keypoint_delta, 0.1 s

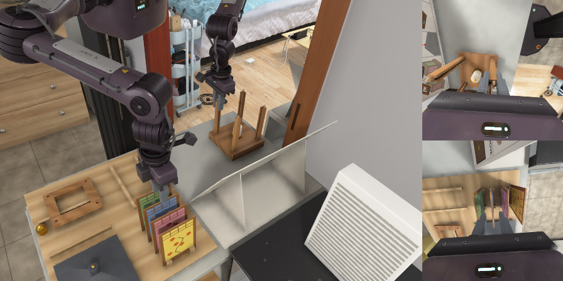R -99 622 487, 1 100 -2, 57 -2 -82, 28. L 55 650 909, 0 100 0, -57 0 82, 16. Base. Camera 814, 3 67 74, 100 -4 0

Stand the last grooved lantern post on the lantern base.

R500512500 L500500500488500516512500483 B500500500
